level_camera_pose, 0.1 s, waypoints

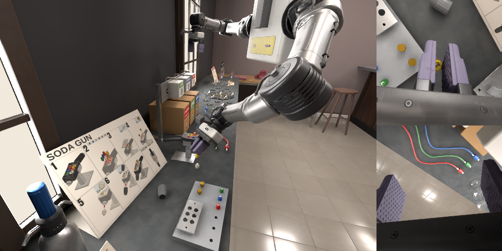R 49 39 1239, -4 100 -4, -57 1 82, 94. L 36 373 575, -63 70 -33, -47 0 88, 12. Base. Camera 549, 0 42 91, 100 -1 0
R512510560496600496443501582094 L509593394437570467453500588012 B500500500

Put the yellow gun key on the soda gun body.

L508587411437571468456500590008
